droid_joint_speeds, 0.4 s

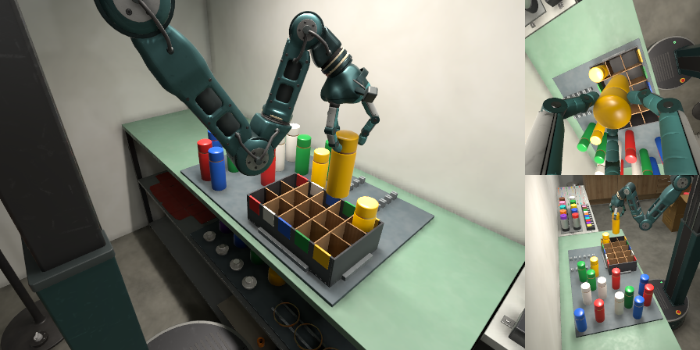R joints 15 26 134 -30 -114 -167, 436 -164 353, 9 -13 -99, -60 78 -16, 48, tips 0 -31 152, 29 17 152, -28 16 152. Torso joints 755. Base. Camera -94 -522 632, 54 66 -52, 78 -63 0

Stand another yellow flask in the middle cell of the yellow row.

[0.26, -0.35, -0.32, 0.25, 0.64, 0.24, 0.78, 0.000, 0.000, 0.000, 0.000, 0.000, 0.000, 0.000, 0.000, 0.000, 0.000, 0.000, 0.000, 0.000]
